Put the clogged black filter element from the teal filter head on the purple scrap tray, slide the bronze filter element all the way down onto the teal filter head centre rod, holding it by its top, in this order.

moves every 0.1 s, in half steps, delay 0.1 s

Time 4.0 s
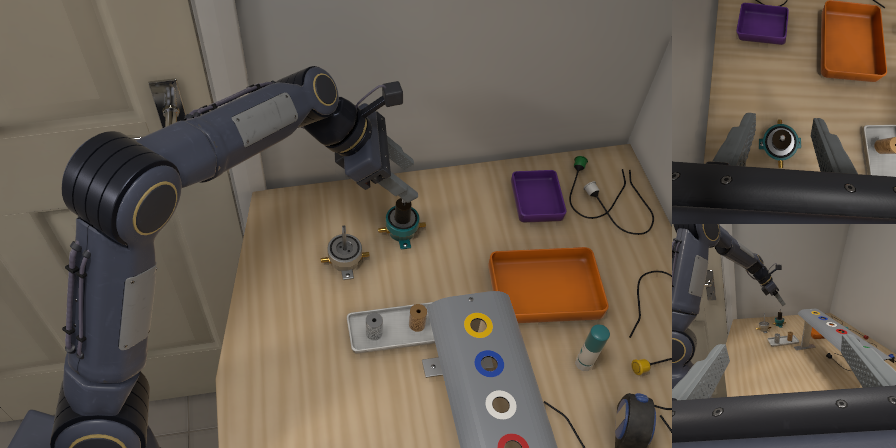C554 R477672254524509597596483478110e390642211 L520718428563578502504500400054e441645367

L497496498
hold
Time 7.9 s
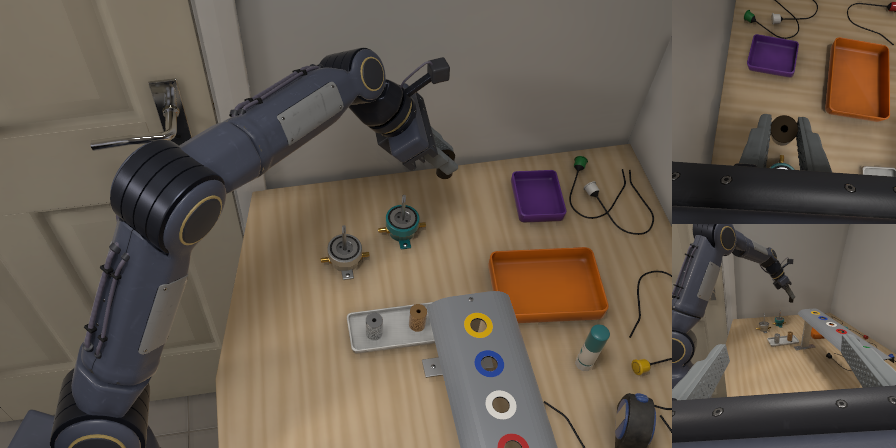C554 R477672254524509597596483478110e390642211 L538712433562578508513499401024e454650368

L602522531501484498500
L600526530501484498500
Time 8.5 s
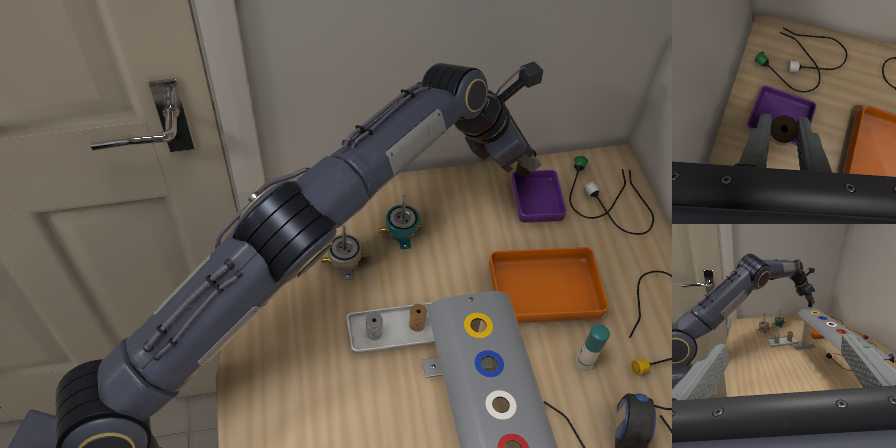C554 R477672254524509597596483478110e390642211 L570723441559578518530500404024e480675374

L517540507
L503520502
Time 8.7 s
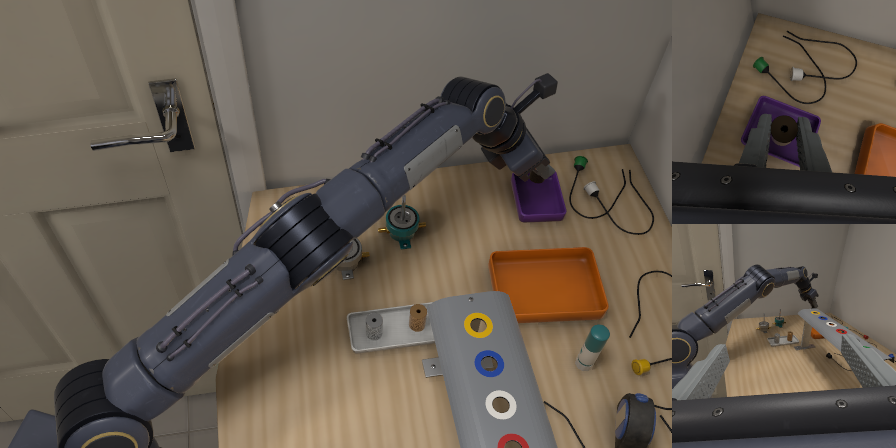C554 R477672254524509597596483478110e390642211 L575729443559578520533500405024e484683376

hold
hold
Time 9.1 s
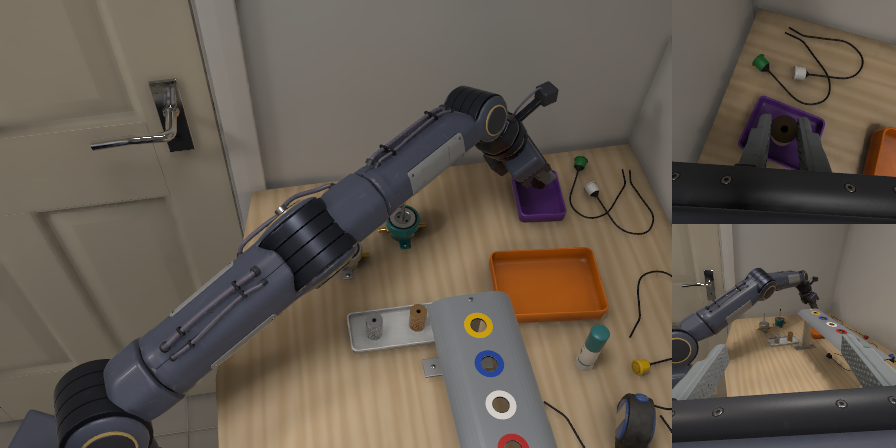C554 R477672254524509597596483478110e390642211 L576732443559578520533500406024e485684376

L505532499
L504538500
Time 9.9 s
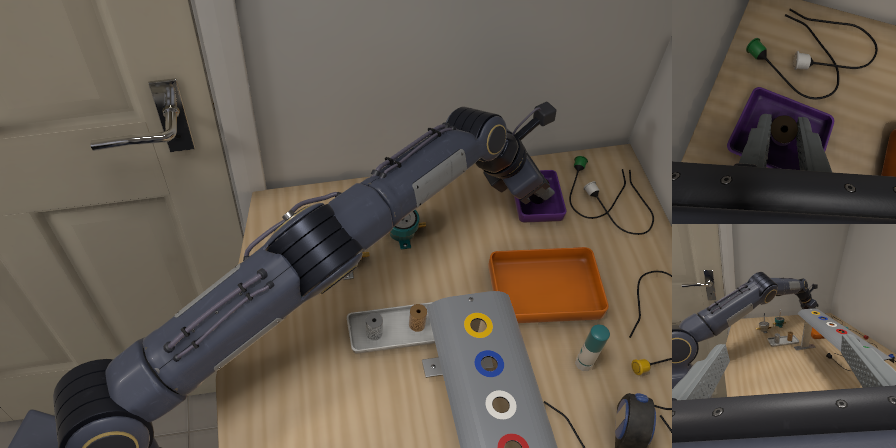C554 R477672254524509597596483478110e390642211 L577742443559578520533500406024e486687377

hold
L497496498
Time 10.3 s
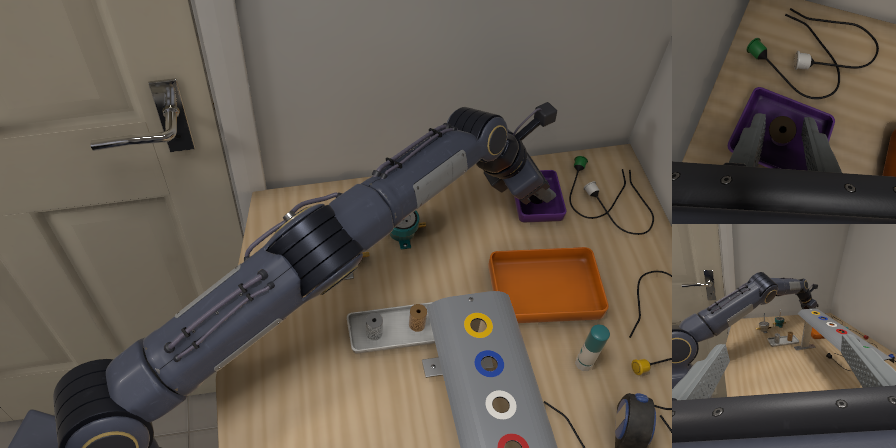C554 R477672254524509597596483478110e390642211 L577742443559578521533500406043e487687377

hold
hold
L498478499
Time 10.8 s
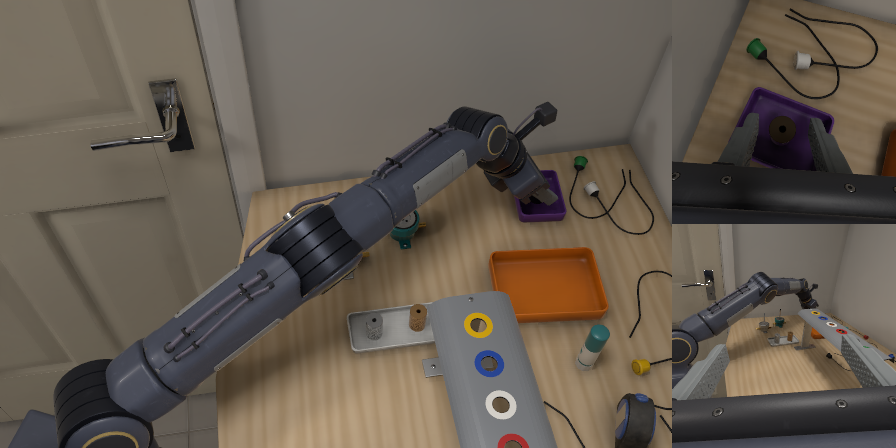C554 R477672254524509597596483478110e390642211 L577741443559578521533501406048e486687376

L485428489500508500500
L460440473499512502500
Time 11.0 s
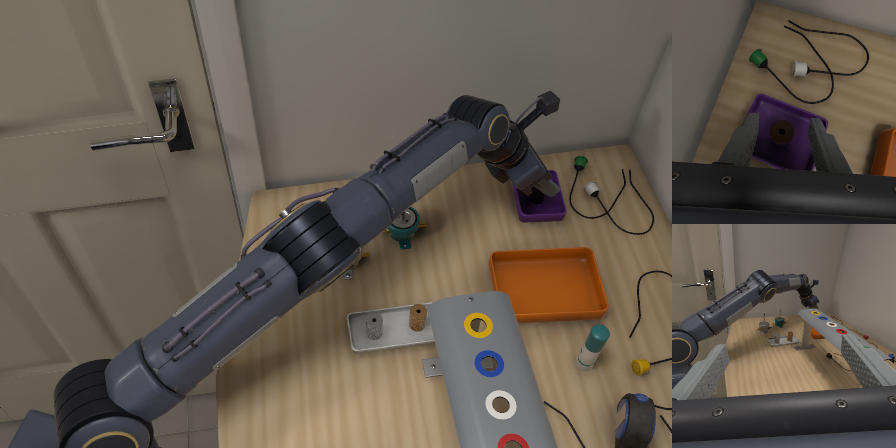C554 R477672254524509597596483478110e390642211 L577734443559578520532501405048e485685377

L434460453499516502500e460406457
L421482441499516502500
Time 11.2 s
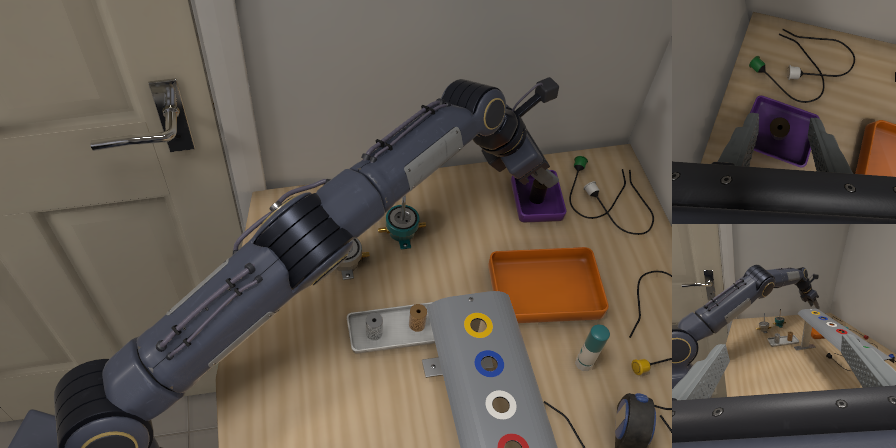C554 R477672254524509597596483478110e390642211 L573728441559578518528501404048e482679375

L414498437499516502503
L416506434500516504500
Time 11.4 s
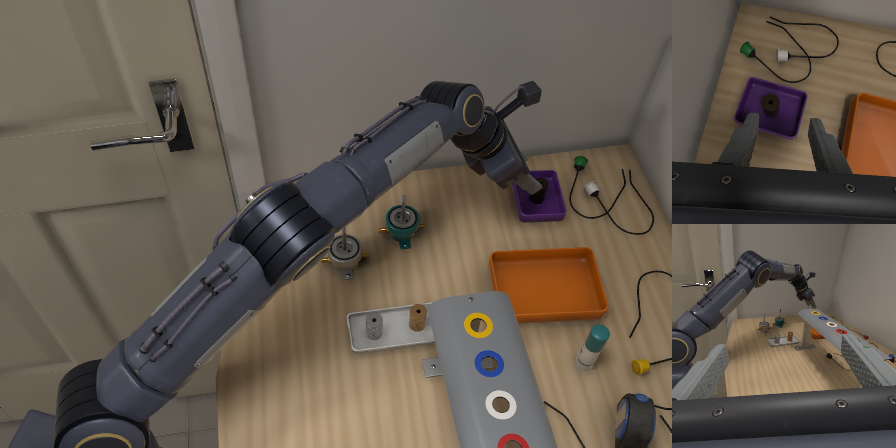C554 R477672254524509597596483478110e390642211 L565726435560579514522501402048e477668370

L421506429500516504500
L424506424500516504500
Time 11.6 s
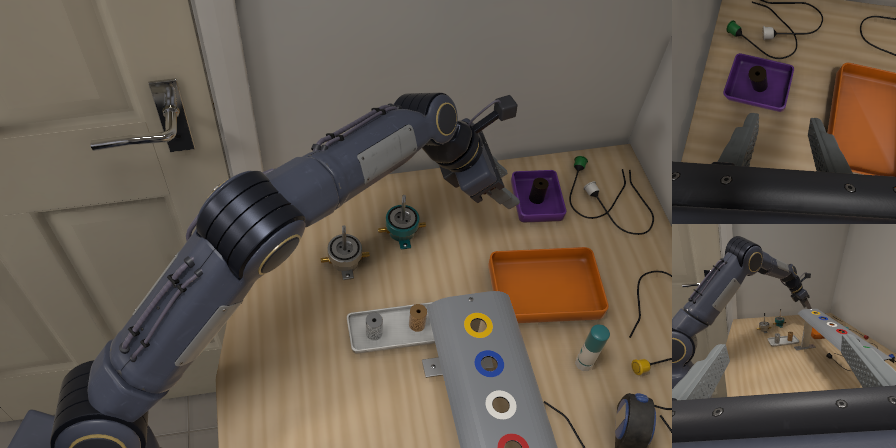C554 R477672254524509597596483478110e390642211 L556726428560579510516501401048e469659366

L427506422498516503500
L433506420498514503500
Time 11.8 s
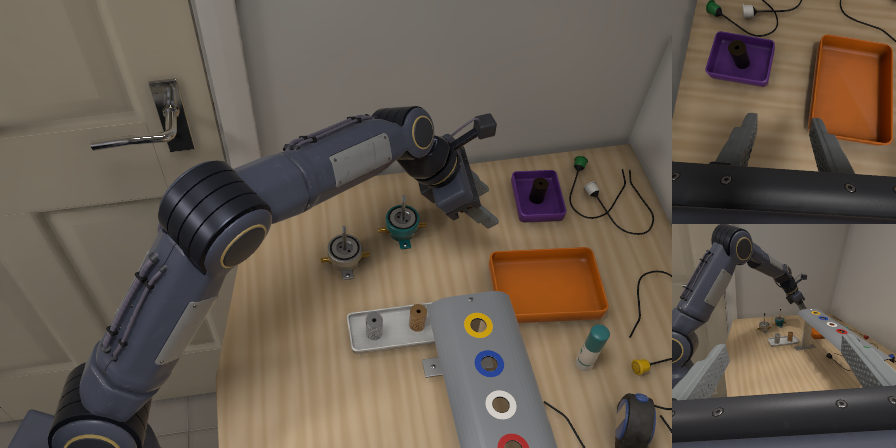C554 R477672254524509597596483478110e390642211 L548727420560580507510501401051e461652364

L435504417498514503500
L437504416501514503500
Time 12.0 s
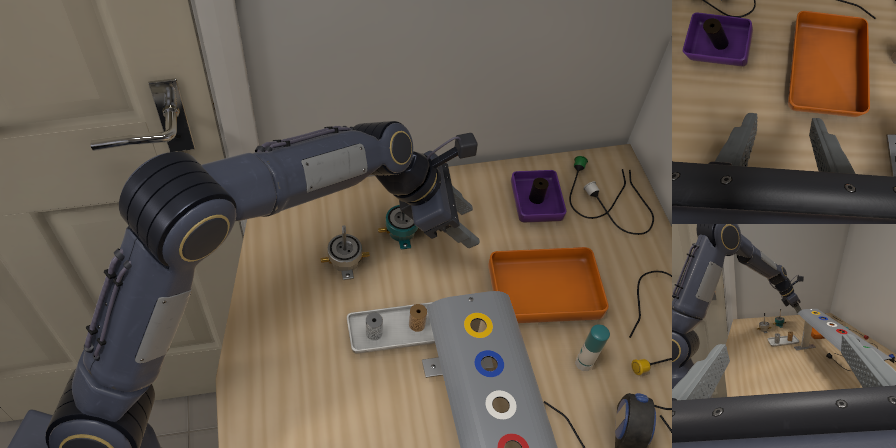C554 R477672254524509597596483478110e390642211 L540728411559580503505500400051e452647363

L440506415501512503500
L445506418498510503500
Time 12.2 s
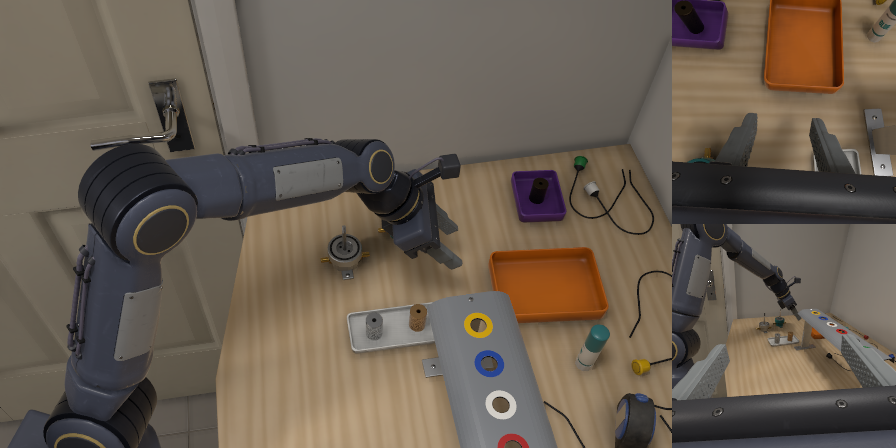C554 R477672254524509597596483478110e390642211 L534729402559581500500501400051e443644363

L453504425498510503500
L464502442499508502500
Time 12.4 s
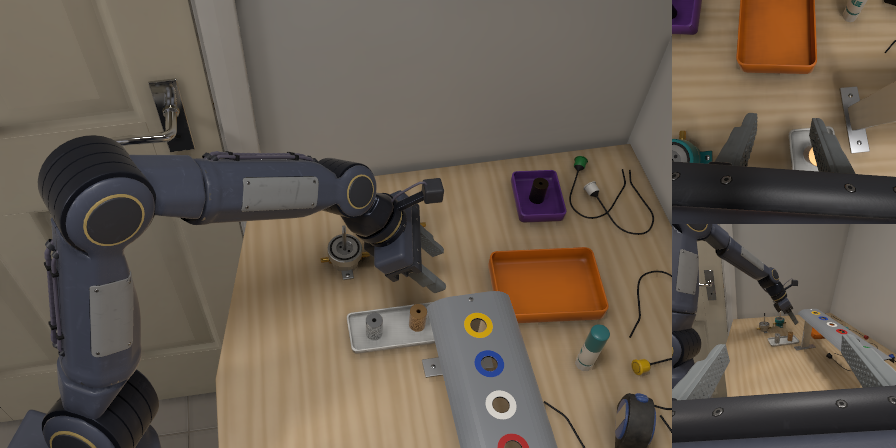C554 R477672254524509597596483478110e390642211 L528729393558581498496500400051e434642364

L474500460
L486498480500502500500
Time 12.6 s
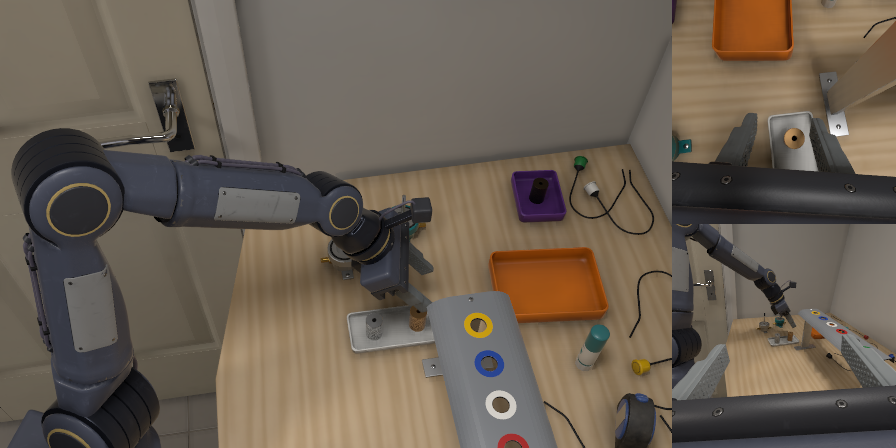C554 R477672254524509597596483478110e390642211 L524730387558582496493500400051e427642366

hold
hold
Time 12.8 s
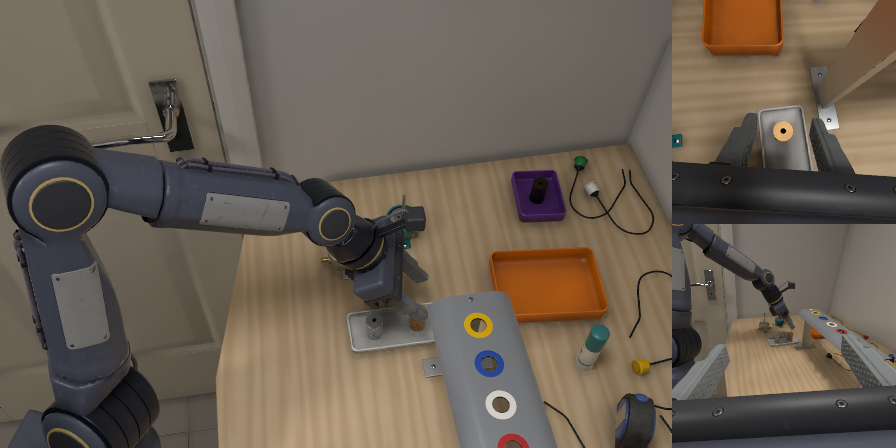C554 R477672254524509597596483478110e390642211 L523730384558582496492500400051e424642367

hold
hold
hold
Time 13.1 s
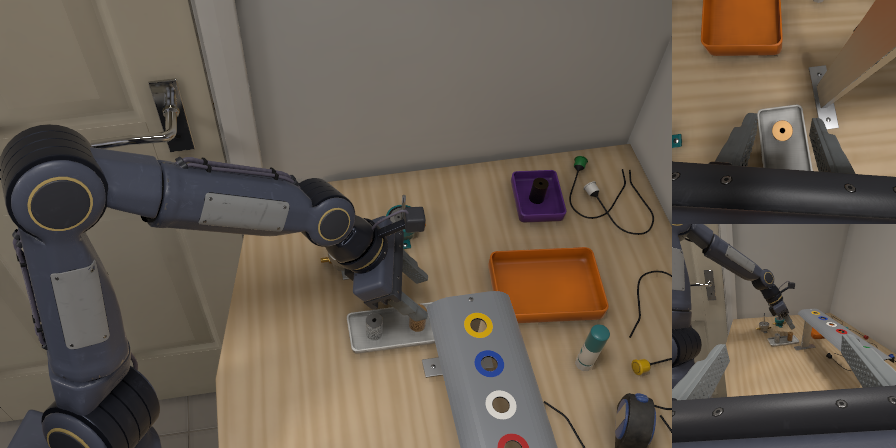C554 R477672254524509597596483478110e390642211 L522730384557582495492500400051e424642367

L497500501
hold
hold
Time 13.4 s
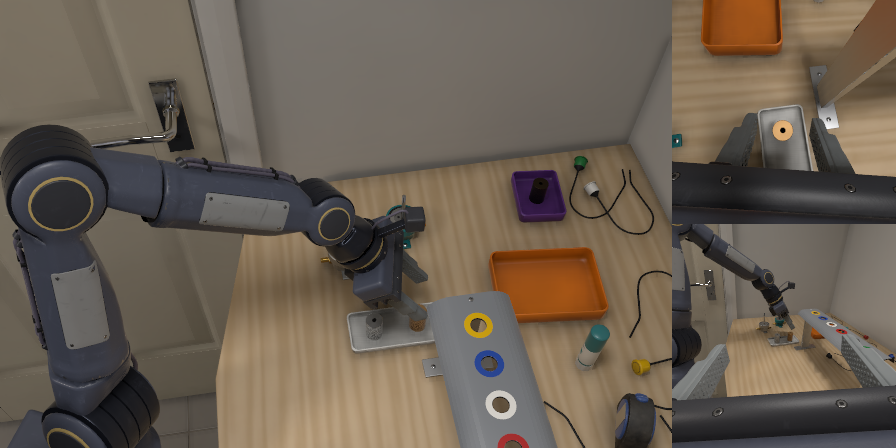C554 R477672254524509597596483478110e390642211 L522730384557582495492500400051e424642367

hold
L501518498
L503536499500500500497
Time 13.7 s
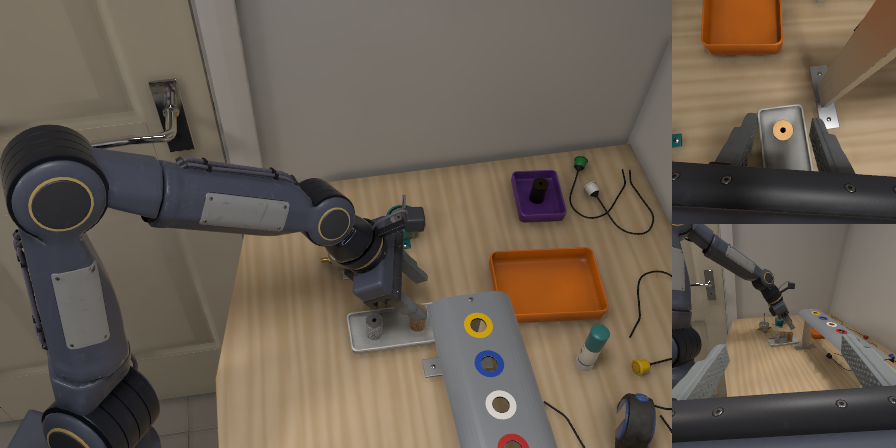C554 R477672254524509597596483478110e390642211 L522730384557582495492500400051e424642367

L503544499
L502540501
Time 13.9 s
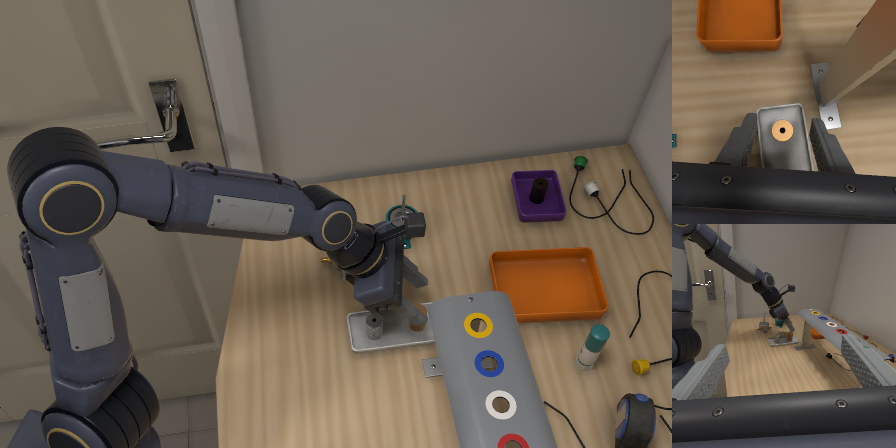C554 R477672254524509597596483478110e390642211 L523734384557582495492500400051e428642366

L499534502500500500496
L497528501
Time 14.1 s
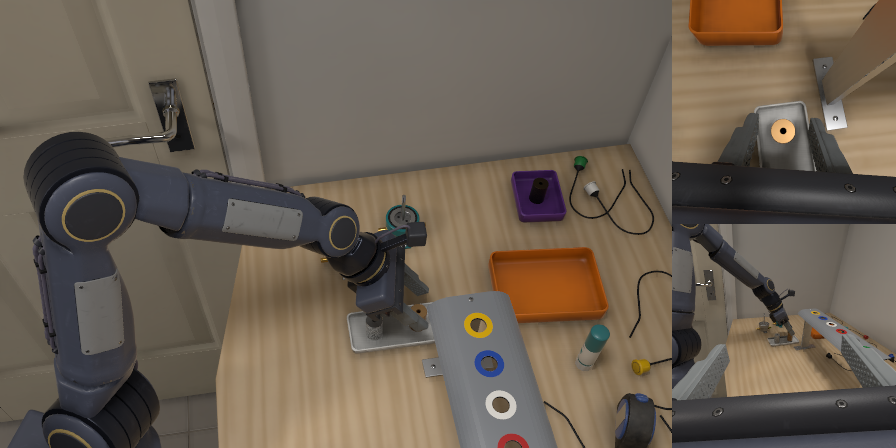C554 R477672254524509597596483478110e390642211 L523738384557582495492500400048e433642364

L498516499
hold
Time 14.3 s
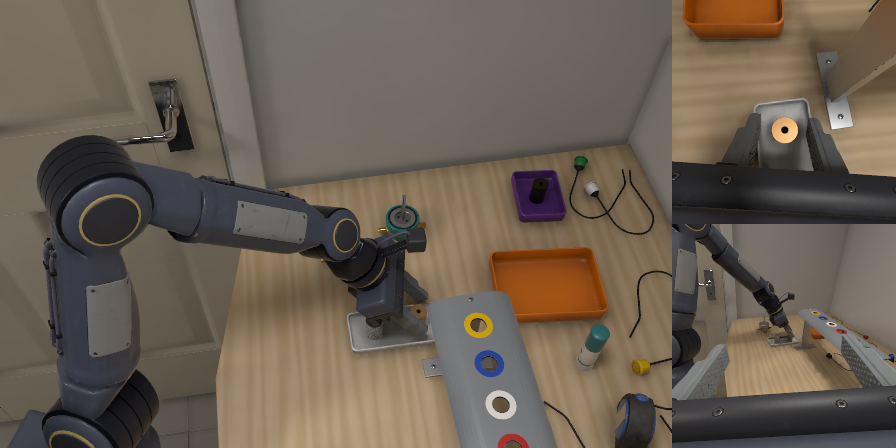C554 R477672254524509597596483478110e390642211 L523742384557582495492500400044e436642363

hold
L497498501500500500460
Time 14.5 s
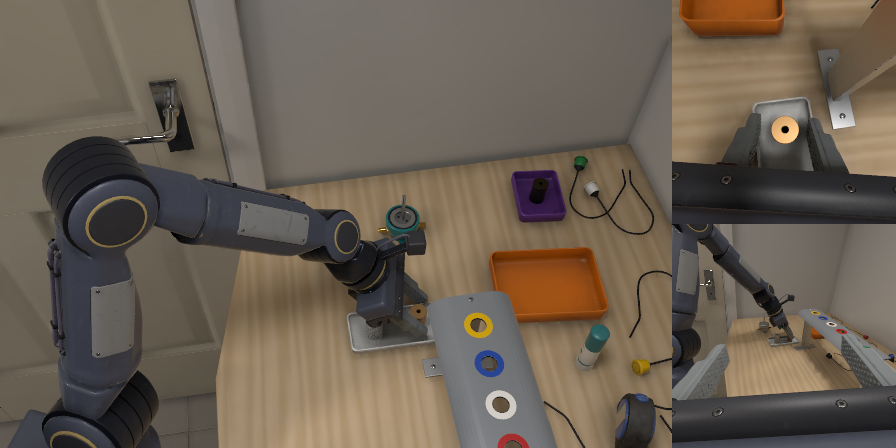C554 R477672254524509597596483478110e390642211 L523743384557582495492500400044e437642363

L497498501500500500460
L497498501500500500470
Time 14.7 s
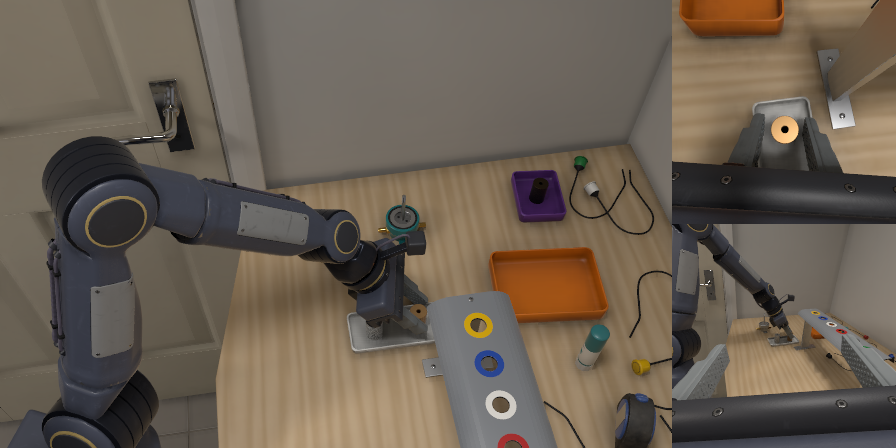C554 R477672254524509597596483478110e390642211 L523743384557582495492500400030e437642363

L498498499
hold
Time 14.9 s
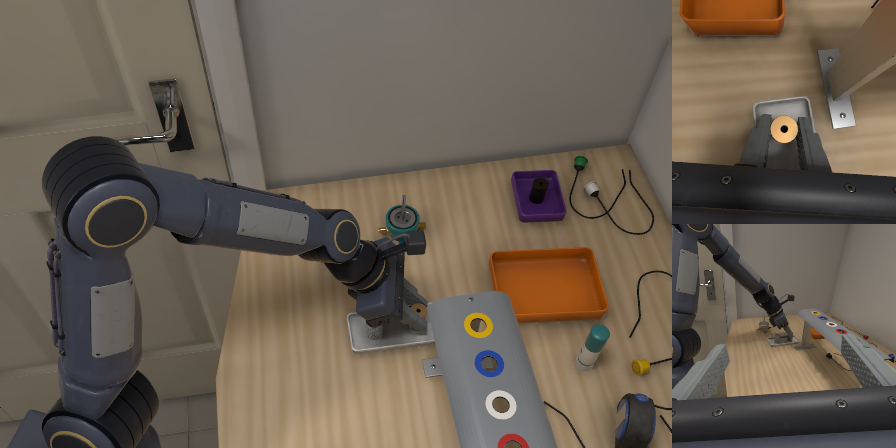C554 R477672254524509597596483478110e390642211 L523743384557582495492500400024e437642363

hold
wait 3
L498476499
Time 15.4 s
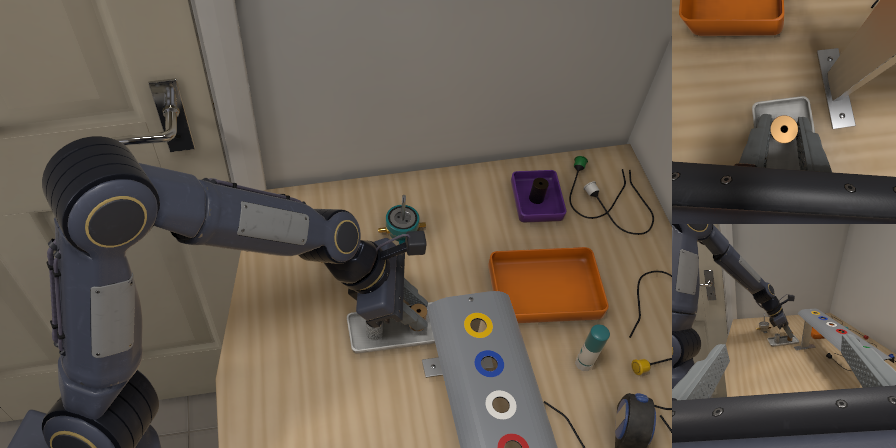C554 R477672254524509597596483478110e390642211 L523743384557582495492500400024e437642363

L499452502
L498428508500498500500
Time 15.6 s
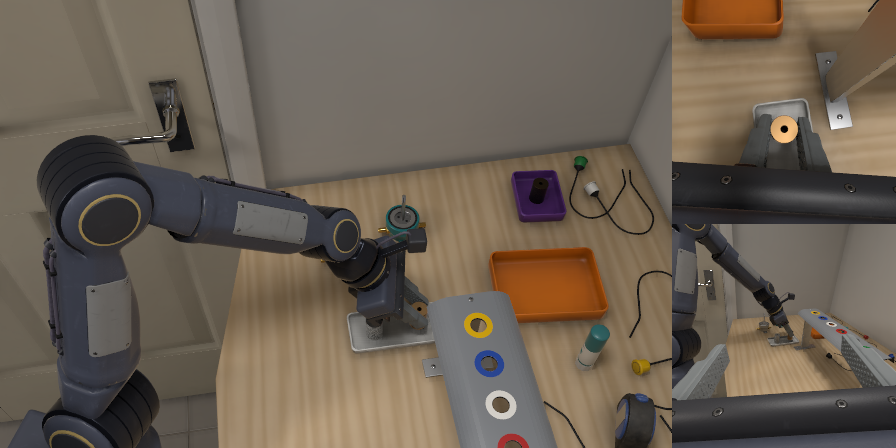C554 R477672254524509597596483478110e390642211 L523740384557582495492500400024e435642363

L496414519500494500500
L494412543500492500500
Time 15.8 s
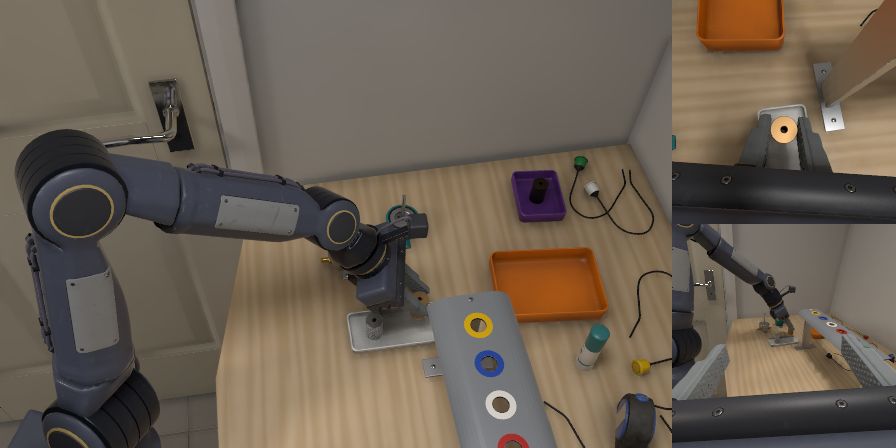C554 R477672254524509597596483478110e390642211 L523732385557582496493500400025e429642365

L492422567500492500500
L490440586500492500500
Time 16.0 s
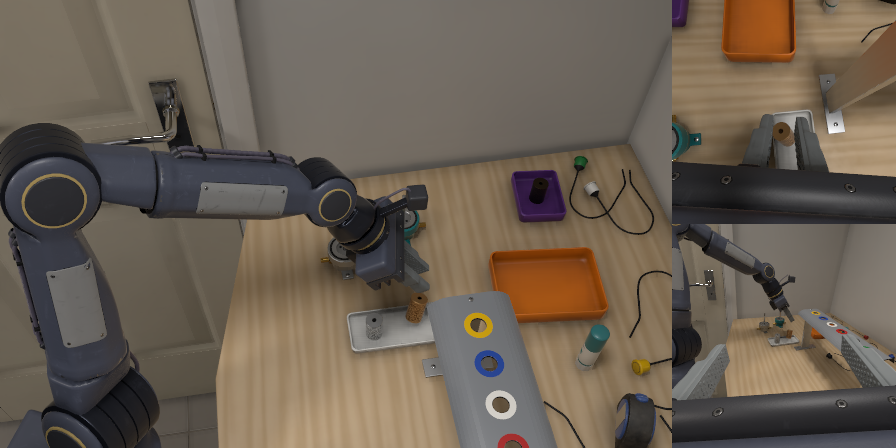C554 R477672254524509597596483478110e390642211 L523723391557582498496500400013e423642368

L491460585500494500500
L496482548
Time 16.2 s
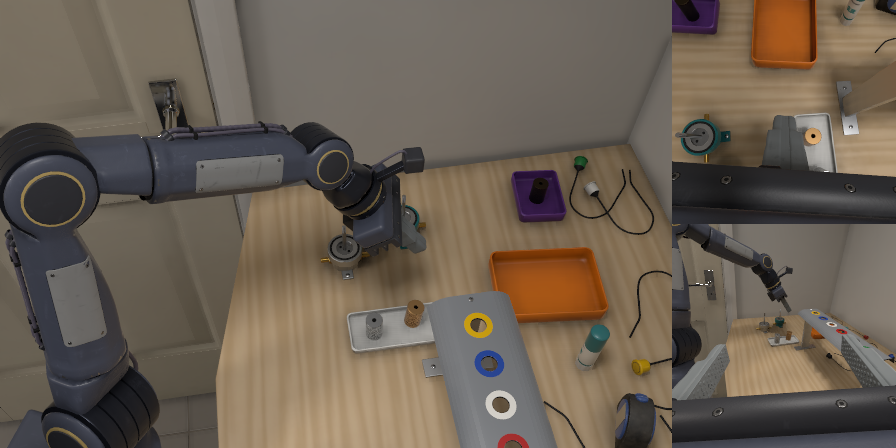C554 R477672254524509597596483478110e390642211 L522717400557582499499500400000e421642369

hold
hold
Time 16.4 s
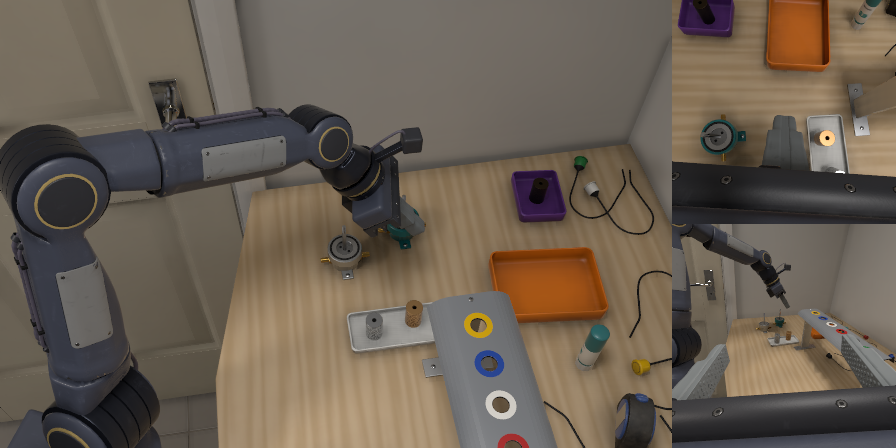C554 R477672254524509597596483478110e390642211 L522716404557582499499500400000e424642368

L498506483500500500540
L498514467500502500540
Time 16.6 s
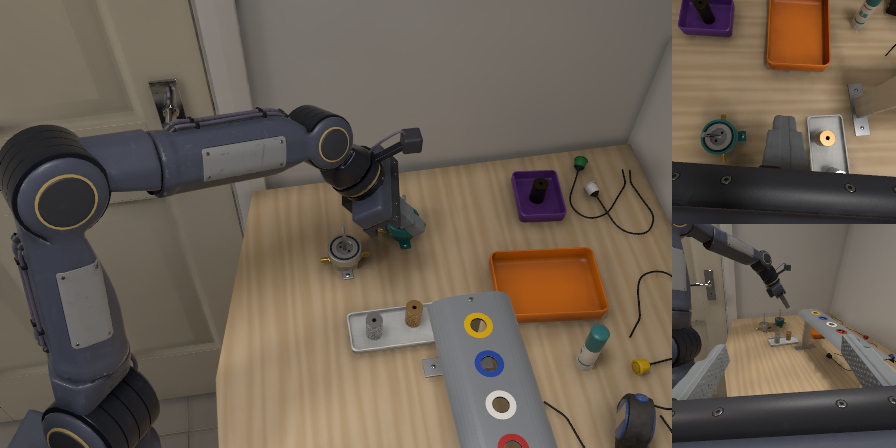C554 R477672254524509597596483478110e390642211 L522716404557582500499500400000e424642368

L499524449501504498540
L498532439501504498540
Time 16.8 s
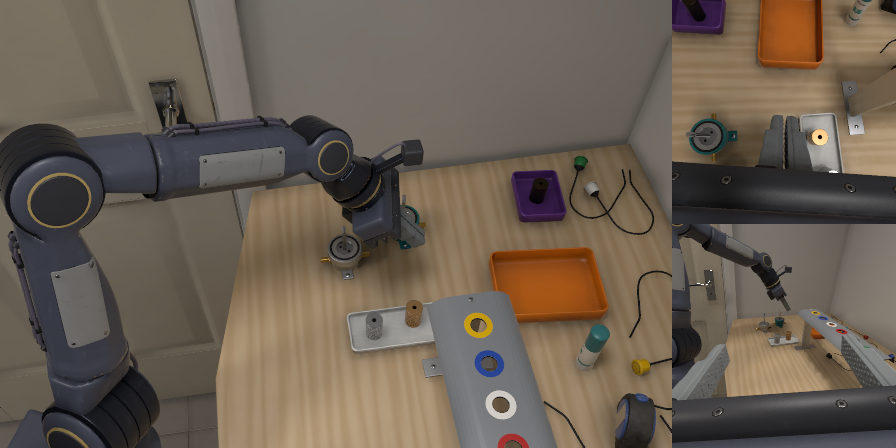C554 R477672254524509597596483478110e390642211 L522717401557582499498500400002e423642368

L497540441500502500536
L498544451500502500500
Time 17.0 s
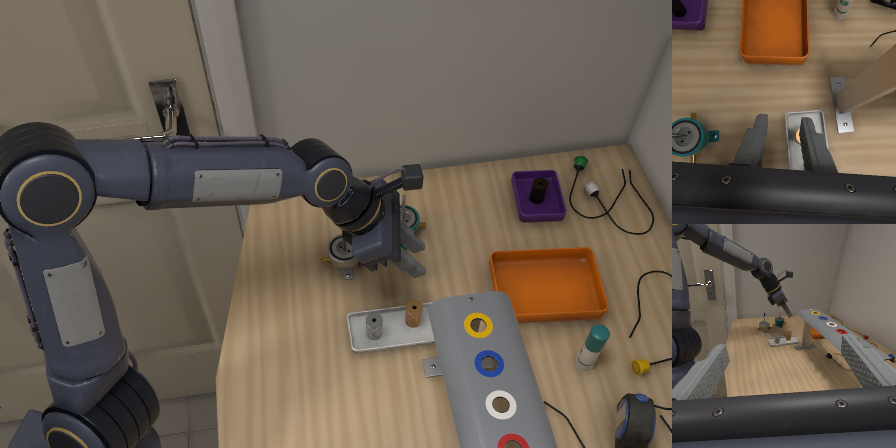C554 R477672254524509597596483478110e390642211 L522722393557582498497500400038e421642369

L497542464
L497530480
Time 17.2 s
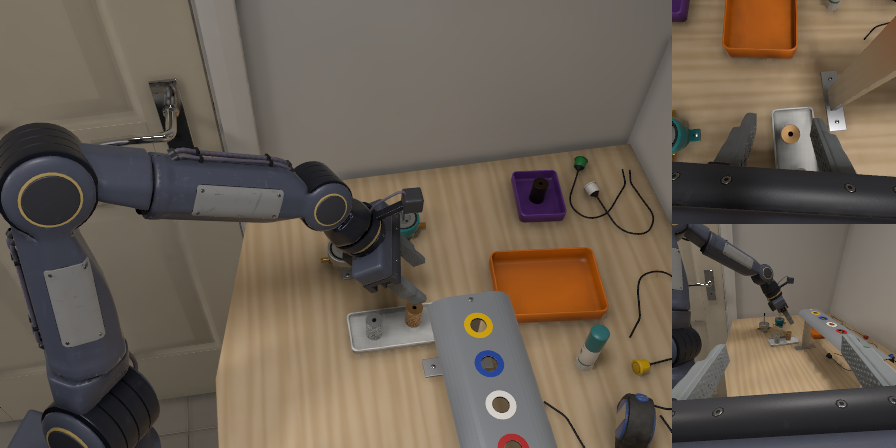C554 R477672254524509597596483478110e390642211 L522727388557582498496500400052e422642369

L498514492
hold
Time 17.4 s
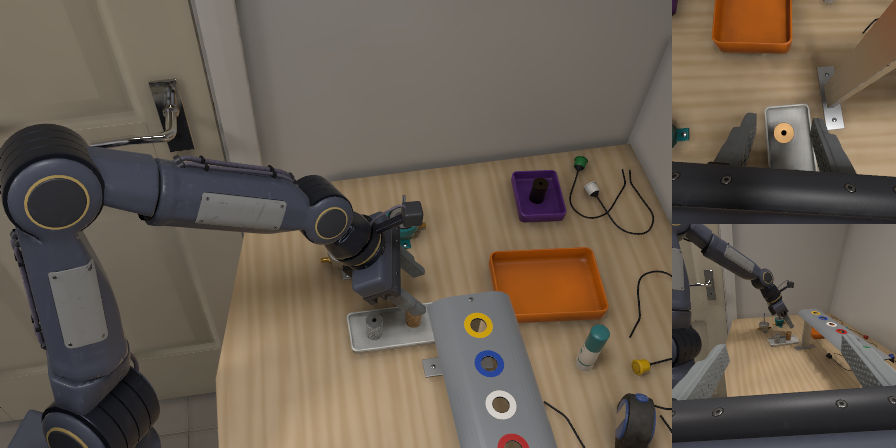C554 R477672254524509597596483478110e390642211 L522730386557582498496500400052e423642368

hold
hold
L498518499
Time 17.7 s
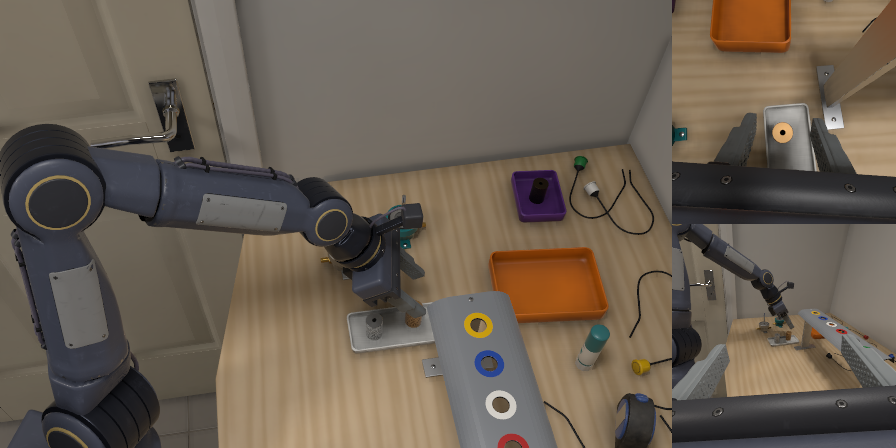C554 R477672254524509597596483478110e390642211 L522730386557582498496500400052e423642368

L498536499498500499496
L498544499
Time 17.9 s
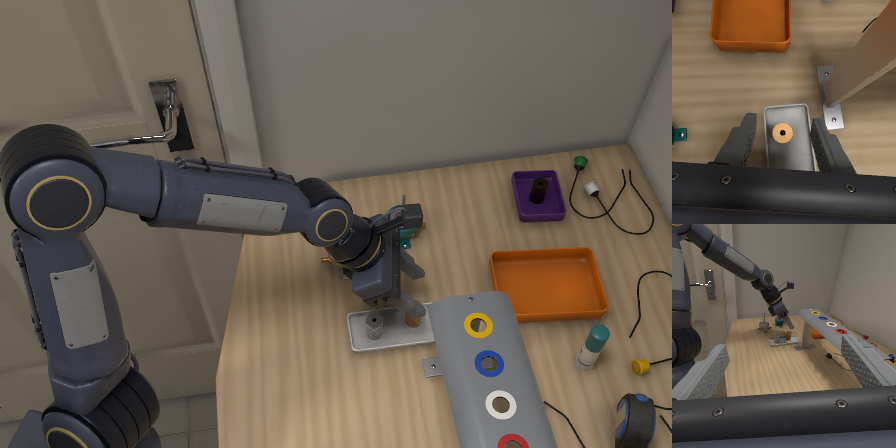C554 R477672254524509597596483478110e390642211 L522732386557582498496500400052e425642367

L499538502500500500492
L497534501
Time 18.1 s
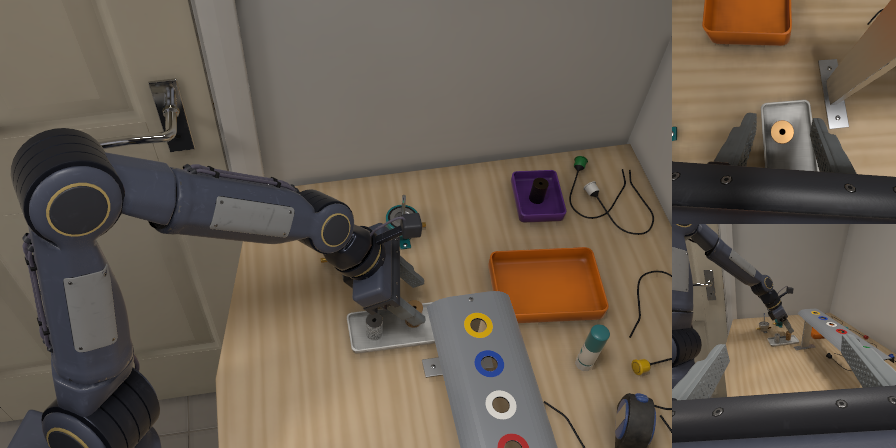C554 R477672254524509597596483478110e390642211 L522737386558582497496499400052e429642365

L498528499
L497516501
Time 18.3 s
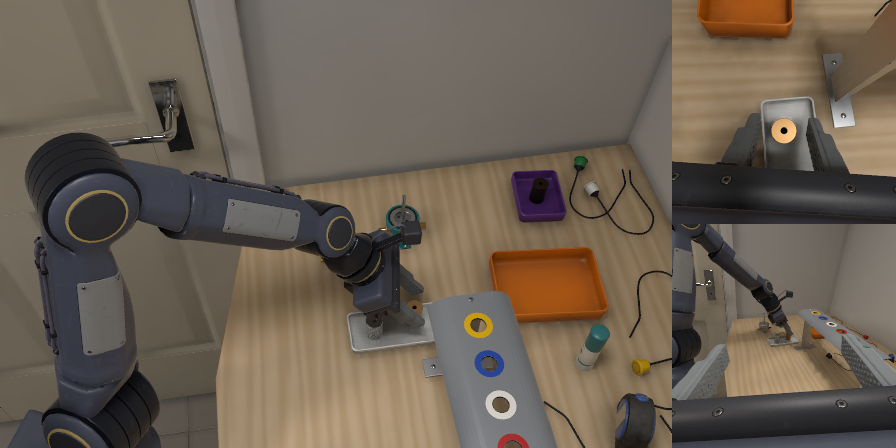C554 R477672254524509597596483478110e390642211 L522740386557582497496500400044e433642364

hold
hold
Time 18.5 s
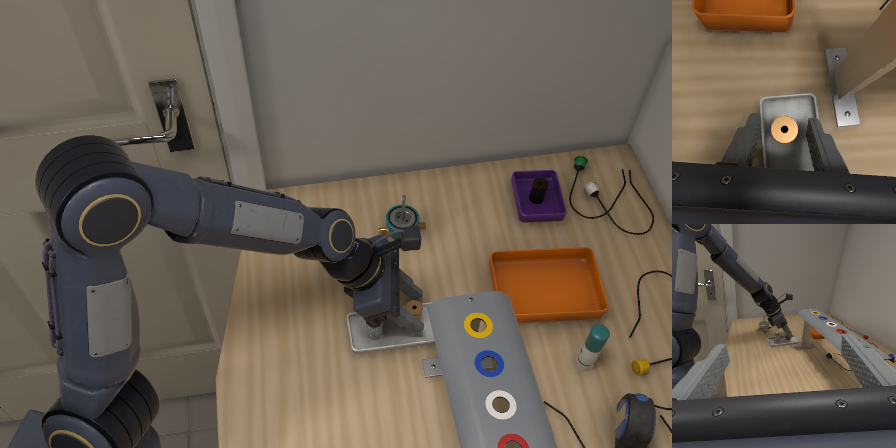C554 R477672254524509597596483478110e390642211 L522743386557582497496500400044e435642363

L498498499500500500460
L498500499500500500460
L497498501500500500460
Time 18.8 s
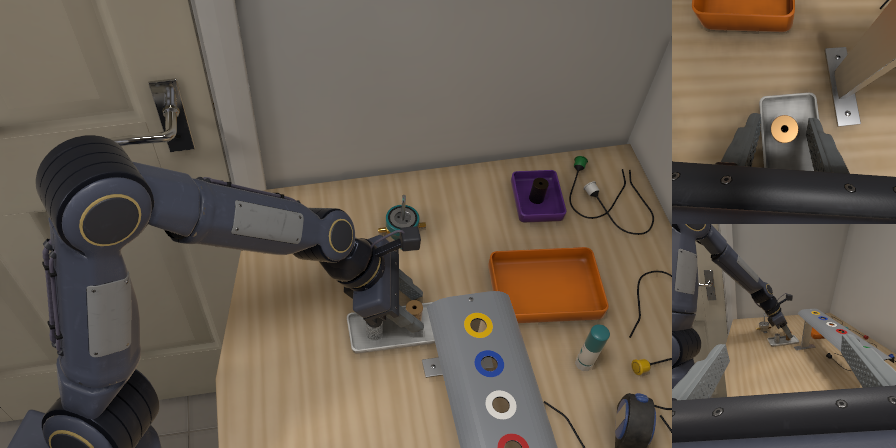C554 R477672254524509597596483478110e390642211 L522743386557582497496500400044e435642363

L497498501
L498498499500500500460
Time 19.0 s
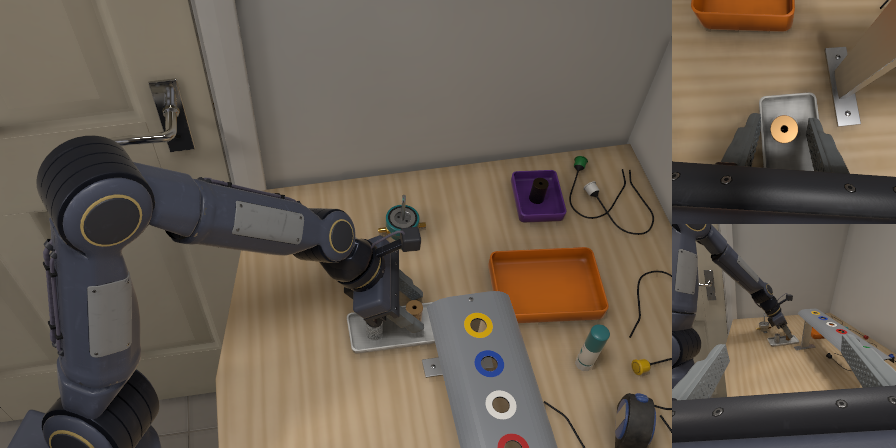C554 R477672254524509597596483478110e390642211 L522743386557582497496500400040e435642363

hold
hold
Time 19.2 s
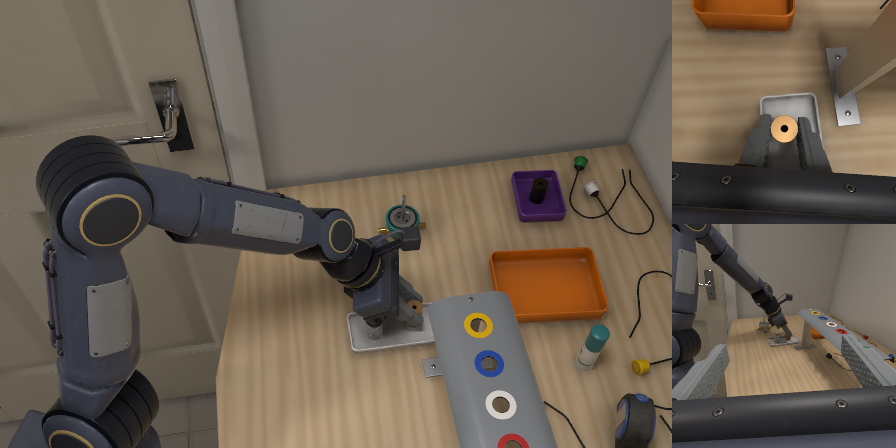C554 R477672254524509597596483478110e390642211 L522743386557582497496500400024e435642363

hold
L498478499
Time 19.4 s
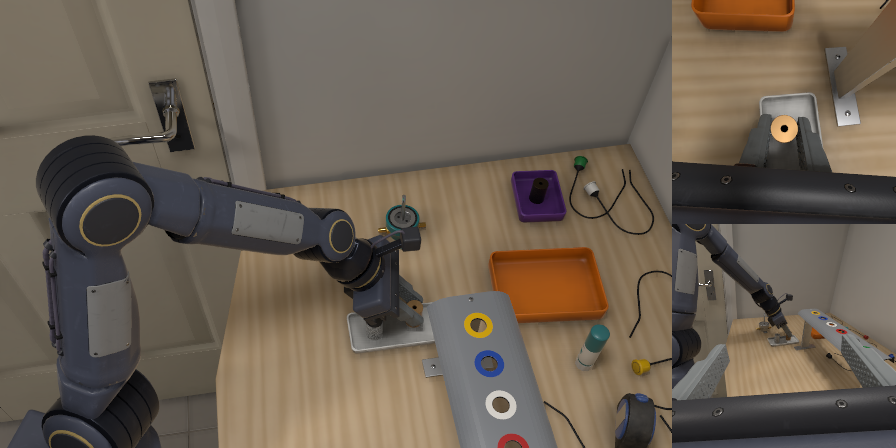C554 R477672254524509597596483478110e390642211 L522743386557582497496500400024e435642363

L500454500
L499428506
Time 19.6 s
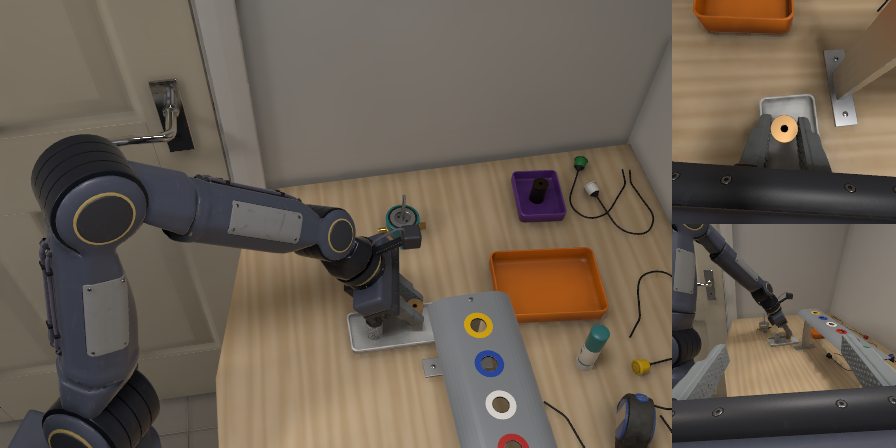C554 R477672254524509597596483478110e390642211 L522741386557582497496500400024e434642364

L497416517500496500500
L495414541500494500500
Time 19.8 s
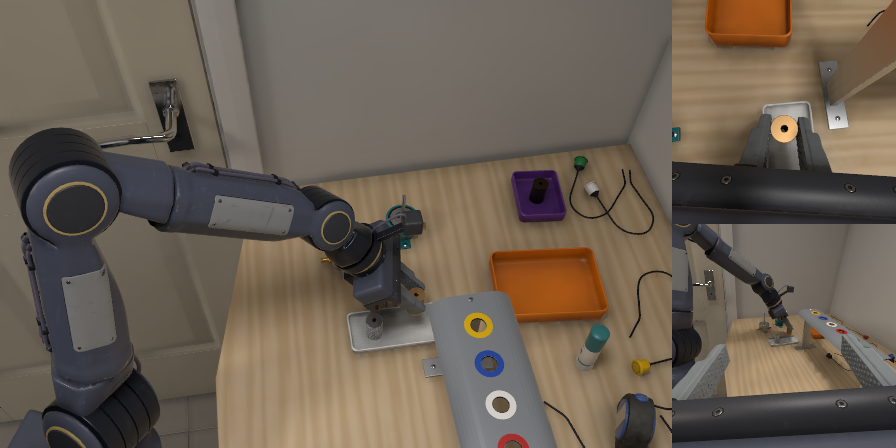C554 R477672254524509597596483478110e390642211 L522732387557582497496500400024e427642366

L494420563501494498500
L494436584500496500500
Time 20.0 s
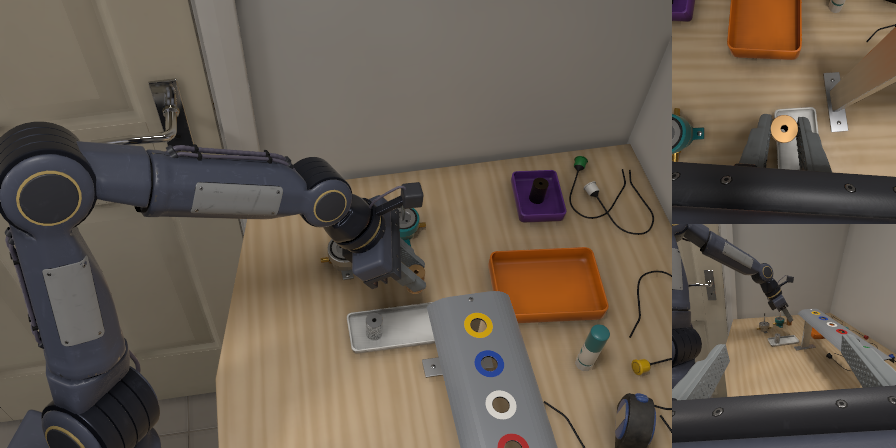C554 R477672254524509597596483478110e390642211 L521723392557582499499500400024e421642369

L492456595500496500500
L494468600500496500500
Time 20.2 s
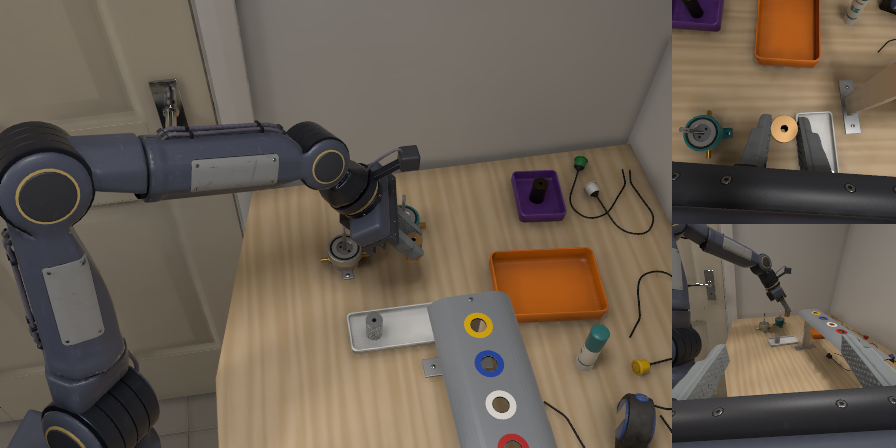C554 R477672254524509597596483478110e390642211 L521718399557582500500500400024e420642370

L494472600501496498500
L494478596501496498500
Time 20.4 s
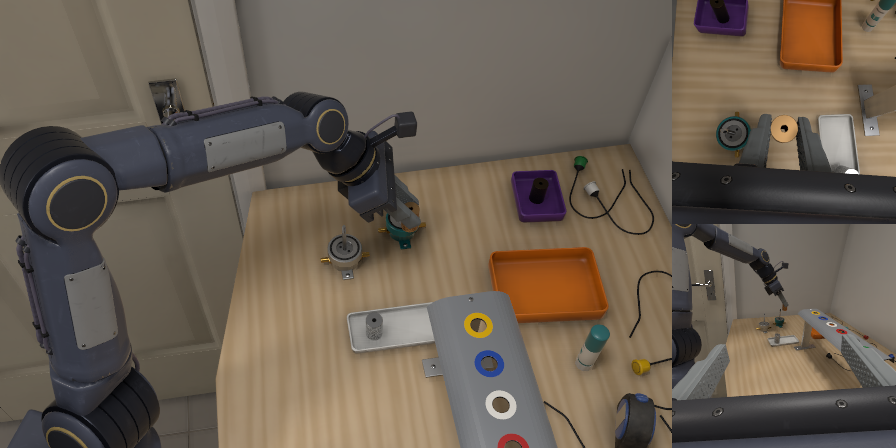C554 R477672254524509597596483478110e390642211 L520714412557582500501499400024e426642367

L493488588503496499500
L495510557
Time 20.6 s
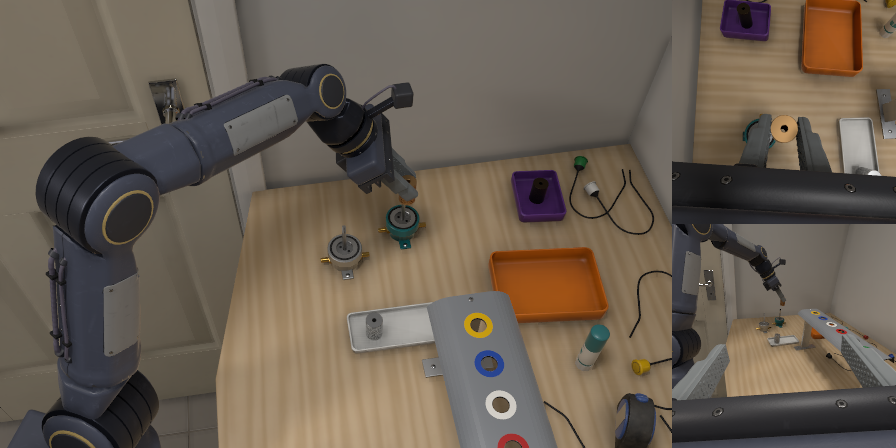C554 R477672254524509597596483478110e390642211 L520712422557582501503500400024e436642363

L497528526500498500500
L496530507
